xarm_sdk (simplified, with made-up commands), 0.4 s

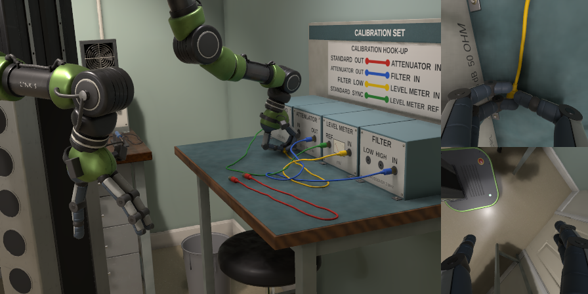R 216 -232 927, 22 -2 -97, 97 -9 22, 126, tips 0 -75 146, 12 74 147, -12 74 147. L 297 620 845, 21 21 -96, -82 -50 -29, 0, tips 0 8 125, 12 -11 130, -12 -1 124. Base. Camera 708 -903 1257, -37 90 -24, 93 37 -5
right.set_servo_cartesian([216.5, -231.9, 927.4, 167.0, -0.1, 84.9])
right.set_gripper_position(850)
right.move_thumb(0.0, -74.9, 145.6)
right.move_index(11.5, 73.7, 146.7)
right.move_middle(-11.5, 73.7, 146.7)
left.set_servo_cartesian([297.1, 619.7, 844.9, -163.2, 3.8, -57.2])
left.set_gripper_position(0)
left.move_thumb(0.0, 7.6, 125.4)
left.move_index(11.5, -11.3, 129.6)
left.move_middle(-11.5, -0.6, 124.1)
base.move(0.0, 0.0, 0.0)

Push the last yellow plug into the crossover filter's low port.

right.set_servo_cartesian([216.1, -231.5, 927.6, 166.9, -0.1, 84.9])
right.move_index(11.5, 73.6, 146.7)
right.move_middle(-11.5, 73.6, 146.8)
left.set_servo_cartesian([289.0, 612.7, 868.0, -170.1, 3.4, -57.1])
left.set_gripper_position(9)
left.move_thumb(0.0, 13.7, 127.2)
left.move_index(11.5, -15.5, 129.8)
left.move_middle(-11.5, -9.9, 126.1)
base.move(-0.1, 0.0, 0.0)
